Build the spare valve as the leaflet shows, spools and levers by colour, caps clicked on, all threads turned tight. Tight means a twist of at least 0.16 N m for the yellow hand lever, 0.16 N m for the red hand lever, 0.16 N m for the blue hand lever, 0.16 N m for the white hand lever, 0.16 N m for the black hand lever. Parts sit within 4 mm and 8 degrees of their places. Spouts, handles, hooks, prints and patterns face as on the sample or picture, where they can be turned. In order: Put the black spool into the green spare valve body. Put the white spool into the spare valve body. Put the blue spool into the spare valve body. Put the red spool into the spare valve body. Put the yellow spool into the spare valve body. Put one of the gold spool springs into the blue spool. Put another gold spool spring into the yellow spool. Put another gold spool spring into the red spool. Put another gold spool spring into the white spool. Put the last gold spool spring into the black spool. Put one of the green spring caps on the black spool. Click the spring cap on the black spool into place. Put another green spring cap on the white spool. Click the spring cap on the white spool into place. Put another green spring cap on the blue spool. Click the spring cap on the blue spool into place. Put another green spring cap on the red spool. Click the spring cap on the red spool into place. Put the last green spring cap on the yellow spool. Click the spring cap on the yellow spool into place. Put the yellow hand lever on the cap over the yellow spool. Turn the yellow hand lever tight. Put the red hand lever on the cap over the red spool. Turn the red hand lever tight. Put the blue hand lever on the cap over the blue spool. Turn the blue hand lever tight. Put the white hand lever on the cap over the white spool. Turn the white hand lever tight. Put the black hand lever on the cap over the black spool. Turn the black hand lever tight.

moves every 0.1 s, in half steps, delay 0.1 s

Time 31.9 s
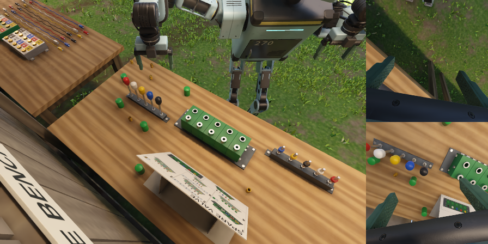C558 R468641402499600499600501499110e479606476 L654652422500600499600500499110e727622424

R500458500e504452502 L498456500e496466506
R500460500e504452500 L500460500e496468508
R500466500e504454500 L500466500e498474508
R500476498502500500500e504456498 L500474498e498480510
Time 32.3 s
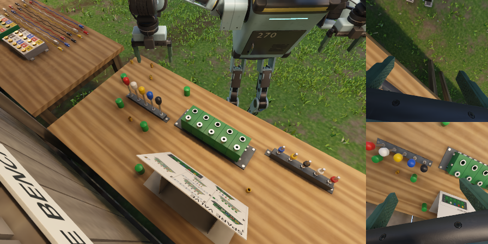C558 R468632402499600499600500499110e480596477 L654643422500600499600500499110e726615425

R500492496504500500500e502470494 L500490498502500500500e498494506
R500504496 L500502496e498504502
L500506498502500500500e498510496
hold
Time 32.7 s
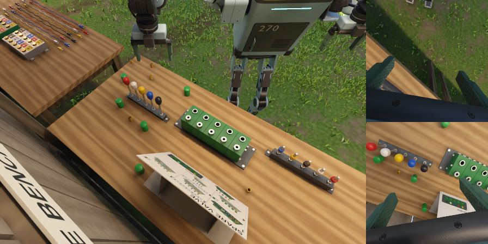C558 R468631401499600501600501499110e480589476 L654642421500600500600500499110e725613427

hold
hold
B501499497
B504495488
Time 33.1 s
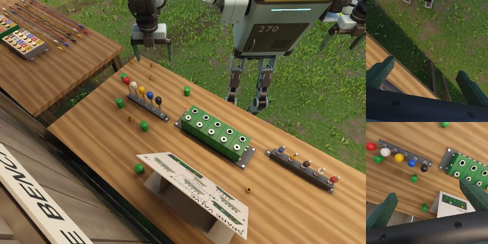C558 R468630402499600501600501498110e480590476 L654641421500600500600500498110e725614426

B508490474
B512485461
B516481450
B518477441
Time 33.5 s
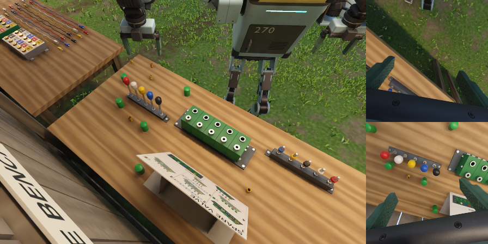C558 R455630411499600501599501490110e474590482 L642641415500600500599500490110e715614415

B520474432
B522472428
B522471426
B522471427
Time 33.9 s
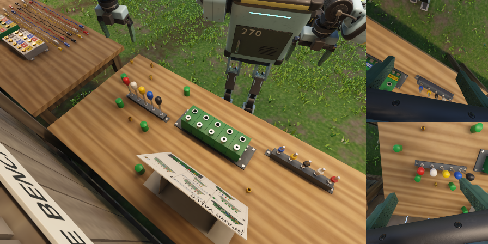C558 R423630442500600501594500466110e458590509 L606641401500600500594500467110e674613383

B521472429
B520475434
B517478442
B514482452
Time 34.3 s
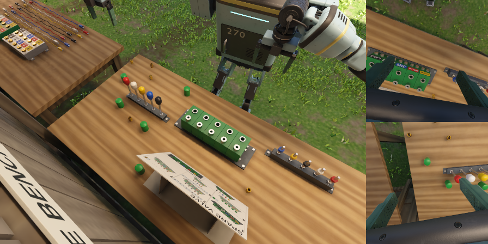C558 R404631470500600501587500450110e452590527 L576641397500600500587500450110e645613368

B511486465
B507491477
B503497490
hold
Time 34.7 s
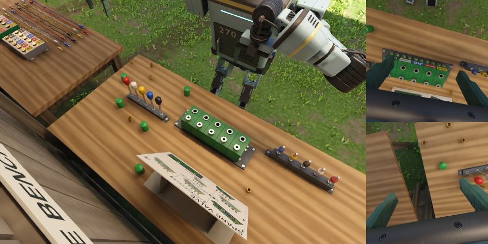C558 R396631487500600501581500442110e449590541 L560641398500600500581500442110e623613361

hold
hold
hold
hold
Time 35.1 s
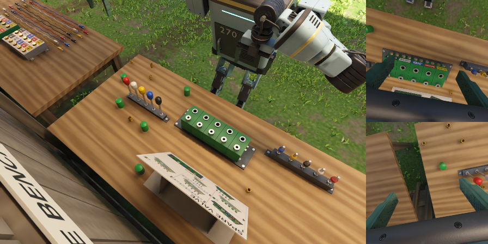C558 R398630487500600501581501442110e449590541 L562641397500600500581500442110e622613361

hold
hold
L508498486498496502500e522490502
L519496468496492502500e550480505
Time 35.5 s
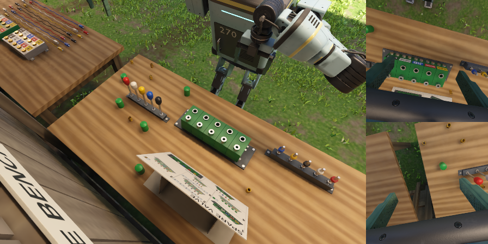C558 R397630487500600501581501442110e449590541 L561641397500600500582500442110e622613361

L533492443494486504500e576470513
L547488421492480504500e596472520
L556486409492478506500e596492522
L556488405490478506500e584510519
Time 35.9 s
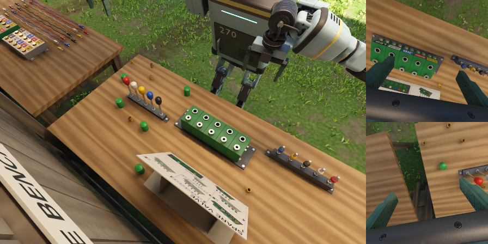C558 R397630487500600501581500442110e449590541 L571638381497600494589500454110e643608365

L556490403490476504500e572514519
L556486405488476504500e560516519
L556484407488478504500e548518517
L556486405488476504500e542514517
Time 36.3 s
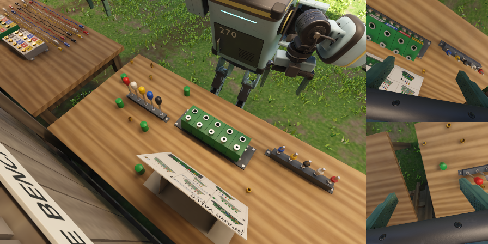C558 R397630487500600501581500442110e449590541 L582636363495599486595500468110e654611368

L556490407490476502500e534512515
L551488415490478502500e526508512
L539490435490484502500
L525494458492490500500
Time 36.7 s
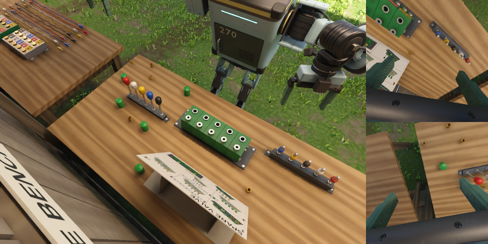C558 R397630487500600501581501442110e449590541 L595634342496598478599501486110e663614372

L510498480
hold
hold
hold
hold
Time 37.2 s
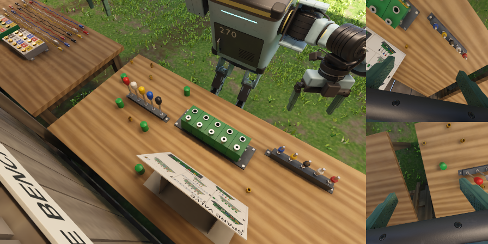C558 R397630487500600501581501442110e449590541 L596633340497597476599500488110e663614372

R500500502
R500500506500502500500
R502502510
R502502514500504500500
R502502516500506500500e506498512
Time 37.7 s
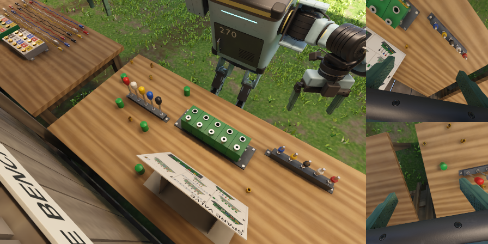C558 R397630488500600501581501441110e449590542 L596633340497597476599500488110e663614372

R502502520500506500500e508496514
R504502522502506500500e508500518
R506506526502508500500e506504520
R506508528500508498500e510504524
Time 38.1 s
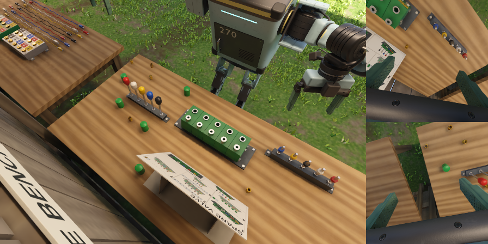C558 R398631493500600501578501437110e451591547 L596633340497597476599500488110e663614372

R508510530500508498500e508508526
R510510530500510498500e510508528
R509514532500510498500e510510528
R511518532500510496500e510514528
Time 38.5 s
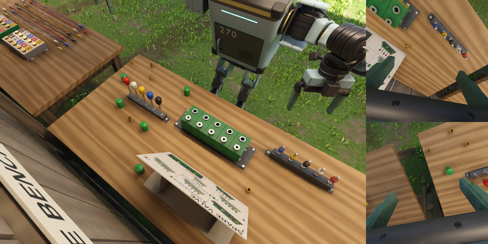C558 R400633499501600501573500432110e453593553 L596633340497597476599500488110e663614372

R514520530500510496500e510516530
R516524530500510496500e510518530
R518526526500510496500e510520530
R522530522500508494500e508524528
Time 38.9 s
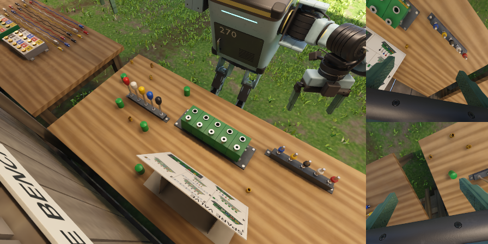C558 R402637505503600501568498427110e455595558 L596633340497597476599500488110e663614372

R524532518498508494500
R524536516498508492500
R526536510498506492500e506528522
R528536504498504492500e502534520
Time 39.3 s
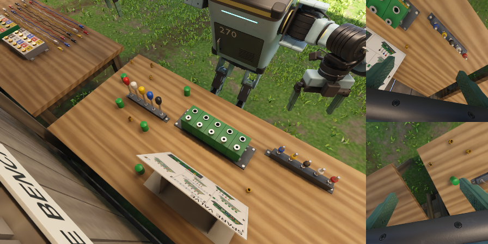C558 R407645510508600499563494423110e456601564 L596633340497597476599500488110e663614372

R530538498500504492500e500536516
R532536495500504492500e500534514
R534538489498502492500e500534512
R534534483498500494500e498536510
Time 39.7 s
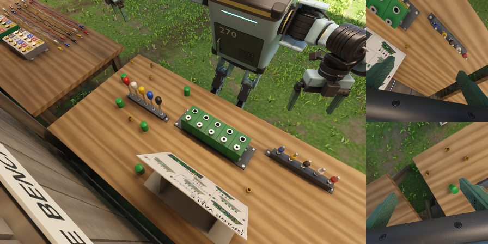C558 R415654509514599498560490421110e457610569 L596633340497597476599500488110e663614372

R536534479498498494500e494538504
R536532475498496494500e494536502
R538530473500496494500e492534498
R539524469500494494500e490530494
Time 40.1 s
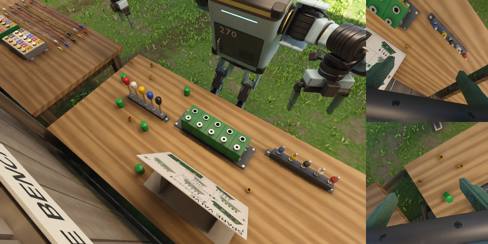C558 R422660505518598497561486422110e456616570 L596633340497597476599500488110e663614372

R539522467500494496500e488528490
R539520469500494498500e490526492
R539516469500492498500e488522488
R539512467500490498500e486516486
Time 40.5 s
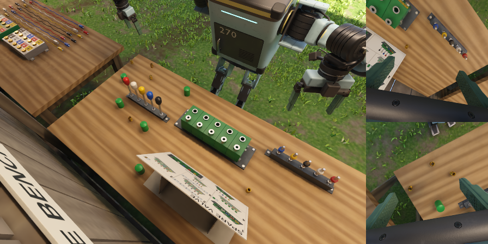C558 R430665499521598498564485424110e453622568 L596633340497597476599500488110e663614372

R539510469502492500500e484514484
R534506471502492502500e486512484
R534508473502490502500e488510482
R532504477502492502500e488506484
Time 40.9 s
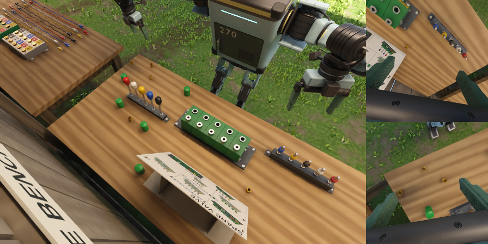C558 R438668492520598500569486429110e450626564 L596633340497597476599500488110e663614372

R532500479502492504500e490504484
R528500480502492504500
R526500482502492504500
R524500484502494504500
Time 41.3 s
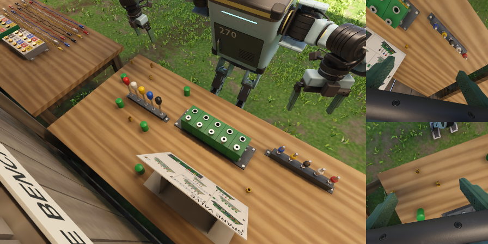C558 R446668486517599503574490433110e447627559 L596633340497597476599500488110e663615372

R524500488502494506500e490496486
R520498490502494506500e492496486
R518498492502494506500e492498486
R516500492502494504500e492500490
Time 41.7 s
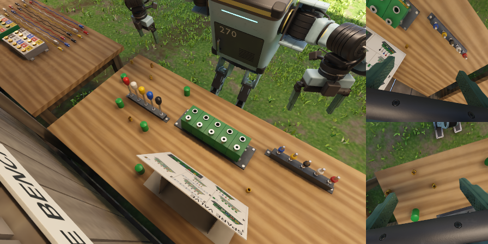C558 R450668484512599505577494436110e446627557 L596633340497597476599500488110e663614372

R514496494502496504500e494496492
R512498496502498504500e494496494 L500498500
R510500498502496504500e496496494
R508498498e496496494
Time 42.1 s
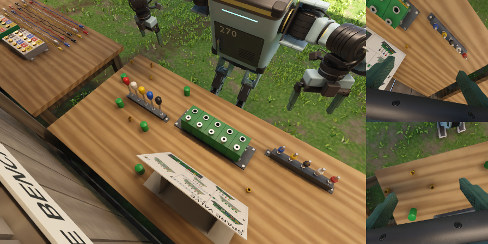C558 R453668483509599507579497439110e445626555 L596633340497597476599500488110e663614372

R506498498502498502500e496494496
R504500500
R502498500500500502500e498496498
R502500500
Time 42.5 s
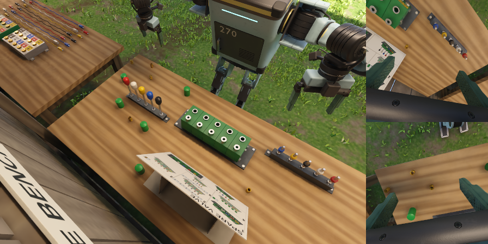C558 R454667483507599508580500440110e445625554 L596633340497597476599500488110e663614372

hold
hold
hold
R496514496 L506516494502504500500
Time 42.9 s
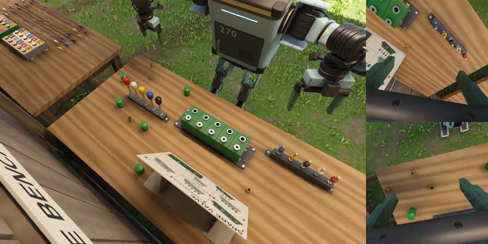C558 R455667483506599508580500440110e445625554 L596633340497597476599500488110e663614372

R492532490498500502500 L516536488504508500500
R486556482 L528562480506514498500
R480576476496498504500 L536582473508520498500
R476592472496498504500 L543596469510522498500
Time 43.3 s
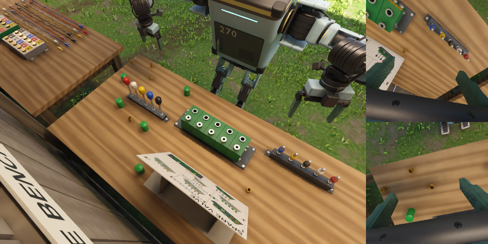C558 R452679479505600507580500440110e444627552 L602646336496598481597500477110e669619375

R474596470496500504500 L545598469510524498500
R474594470494500506500 L543598469510524496500
R474596470494500506460 L545598467510524496460
R476592472494500504460 L545598467510524496460
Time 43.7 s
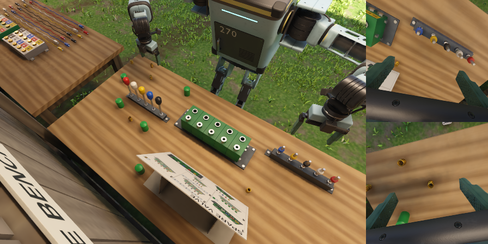C558 R446700472502600503580500441103e441631546 L611667329496599490592500460105e674625378

R478586474494500504460e491518466 L545598469510524494460
R482564480496500504460e492512474 L545596469508524494460
R488538486498500502466e494508482 L542590471506522494460
R496518494 L532570479506516496471
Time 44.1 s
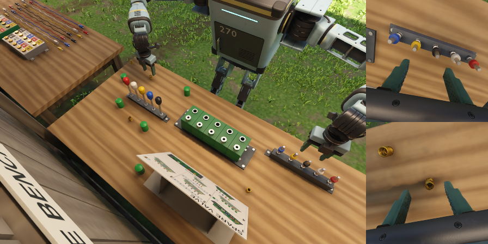C558 R443713468500600501581500441053e440634541 L620686323498600497584500446054e675628379

R498504498 L520542486504512498500e492502494
L508518492
hold
hold
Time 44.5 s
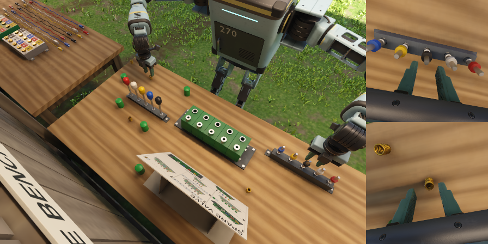C558 R442715467500600501581500441041e439634540 L624694320499600500580501440033e673629378

hold
L502514504
L502530508
L502536506
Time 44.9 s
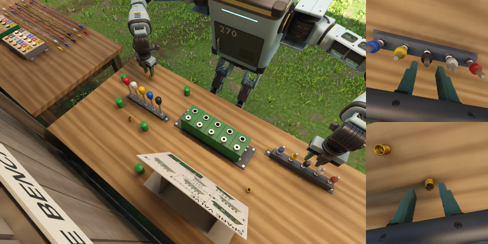C558 R442715467500600501581500441041e439634540 L624697321500600500580500440033e674630378

L500534502
L500522500
hold
hold
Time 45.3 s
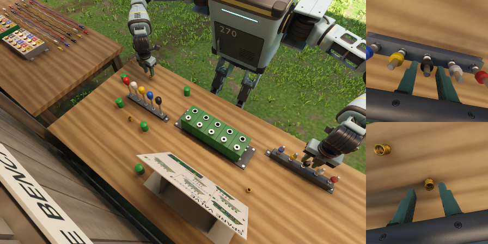C558 R442715467500600501581500441041e439634540 L624702321500600500580500440033e673631378

L500500500500500498468
hold
hold
hold
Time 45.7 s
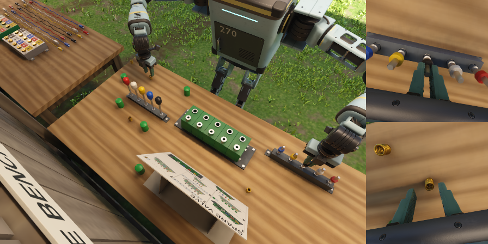C558 R442715467500600501581500441041e439634540 L624702321500600500580500440011e673631377

L500496500
L500482500
L500462500
L500432502
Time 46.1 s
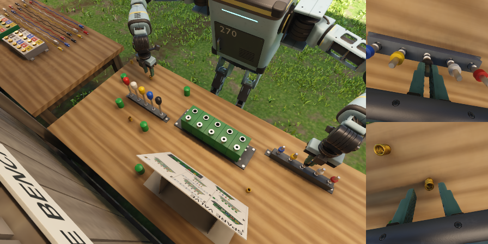C558 R442715467500600501581500441041e439634540 L624700321501600500580500440010e673631378

R500500500 L498404502
L494392504
L486392508
L468404519500500500500
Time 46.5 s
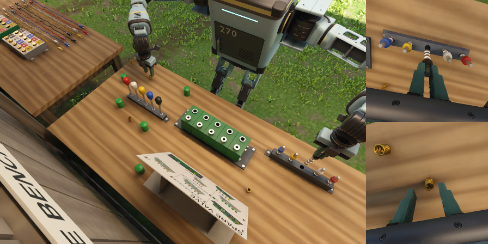C558 R442715467500600501581500441041e439634540 L623679322500600500580500440010e674628378

L445418533e484478488
L425450545
L411474551
L405496554
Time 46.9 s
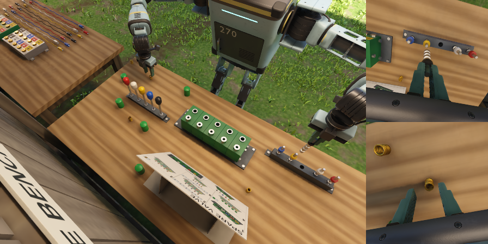C558 R442715467500600501581500441041e439635540 L610665330500600499580499440010e671624376

L405508556
L405512556
L405512556e442492471
L405512554e440490473
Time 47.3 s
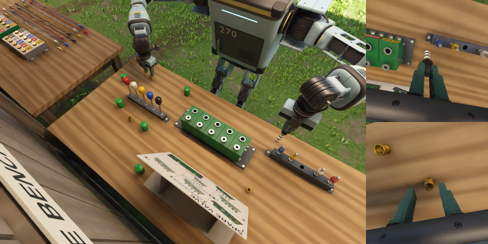C558 R442715467500600501581500441041e439635540 L589666342501600500580499440010e661623370

L405512554e432492473
L405514556
L405512556
L405510556
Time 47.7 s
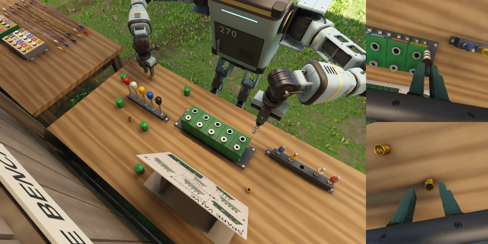C558 R442715467500600501581500441041e439635540 L566669355500600500580499440010e641622362

L405510554
L405510554e408498490
L405512556e404496496
L407512554e404498502
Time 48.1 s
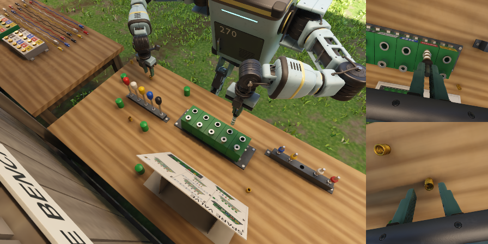C558 R442715467500600501581500441041e439635540 L545672367500600500580499440010e620622360

L407512554e404502508
L407512556e402504516
L407510556e402504522
L409510555e406502528
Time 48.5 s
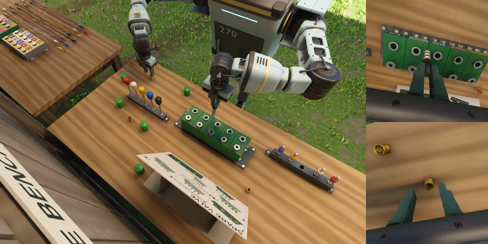C558 R442714467500600501581500441041e439634540 L527674378500600500580499440010e604622362

L415512551e411504533
L433506539
L460504523
L482502510
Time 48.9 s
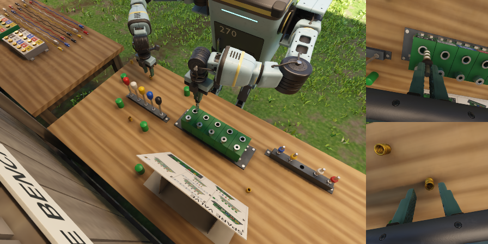C558 R442715467500600501581500441041e439634540 L510676387500600500580500440010e585623368

hold
hold
hold
L500504500
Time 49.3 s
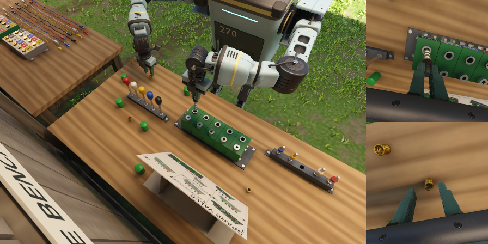C558 R442715467500600501581500441041e439634540 L509677388500600500580500440010e583623370

L500510500
L500514500
L500516500
L500516500
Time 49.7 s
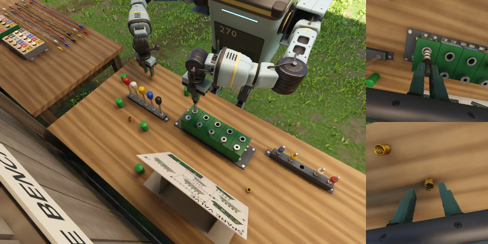C558 R442715467500600501581500441041e439634540 L509679388500600500580500440010e583624370

L500514500
L500508500
hold
hold
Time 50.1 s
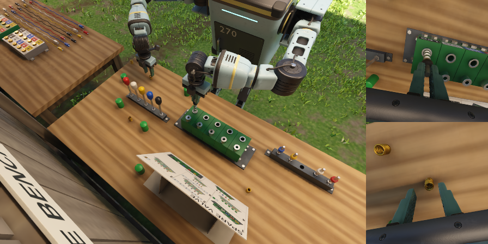C558 R442715467500600501581500441041e439634540 L509682388500600500580500440010e583626369

L500510500
L500522500
L500538500
L500550500
